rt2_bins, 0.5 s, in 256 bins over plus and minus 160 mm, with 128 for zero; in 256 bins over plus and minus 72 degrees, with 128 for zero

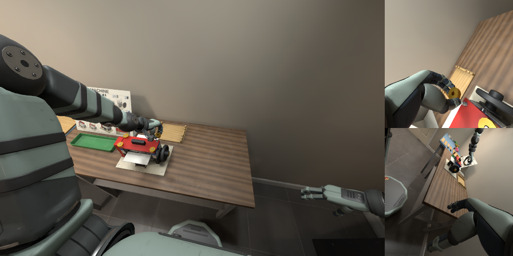R 298 -393 189, 0 0 -100, 42 91 0, 79, tips 13 -7 104, 20 85 106, 5 85 105, -9 34 55. L 488 256 185, 0 -1 -100, -97 25 -1, 19, tips 13 -23 104, 20 -55 105, 5 -54 105, -8 -37 47. Base. Camera 129 13 686, 65 12 -75, 18 -98 0

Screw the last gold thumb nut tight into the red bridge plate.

0 129 128 128 128 128 128 4 128 128 128 128 128 128 128 128 128 128 128 128 123 132 124 128 128 128 240 128 131 129 128 126 129 128 126 129 128 128 128 128 128 128
